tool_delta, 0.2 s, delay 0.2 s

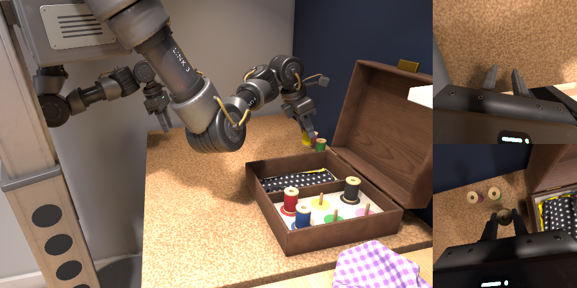R 252 362 793, 37 93 7, 19 0 -98, 30. L -198 390 961, 24 97 -4, -15 0 -99, 31. Camera 461, -3 44 90, 100 6 0

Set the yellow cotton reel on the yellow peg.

R481566452499501503470 L500500500500500500500
